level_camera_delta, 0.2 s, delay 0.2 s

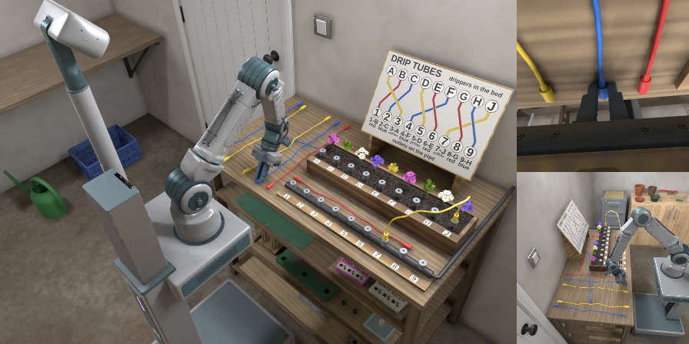R -99 1132 1196, -34 88 -32, 68 0 -73, 13. Base. Camera 1149, -6 68 73, 100 9 0

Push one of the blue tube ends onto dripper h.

R508477493501502497488 B500500500
